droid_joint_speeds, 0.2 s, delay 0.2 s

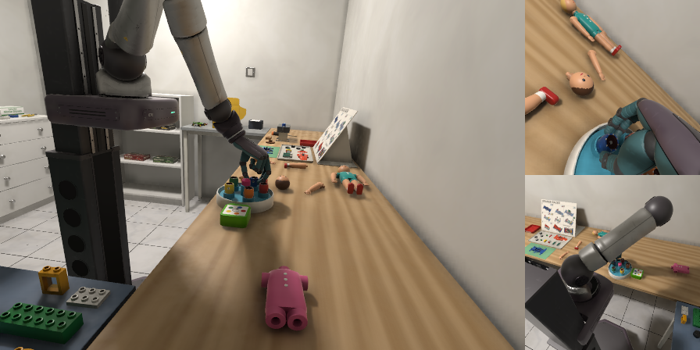R joints 39 67 47 130 29 -50 -64, 441 57 859, 1 -3 -100, 99 12 1, 21, tips 15 27 124, 23 64 125, 6 62 125, -10 43 56, -22 42 51. Torso joints 770. Base. Camera 598 -725 1116, -16 94 -29, 98 18 6

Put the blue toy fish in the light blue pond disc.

[0.10, -0.41, 0.24, 0.13, 0.40, 0.18, -0.12, 0.64, 0.000, -0.038, 0.001, 0.001, 0.042, 0.001, 0.000, 0.046, 0.002, 0.000, -0.003, 0.005, 0.000, 0.000, 0.000, -0.003, 0.000, 0.000, 0.00]
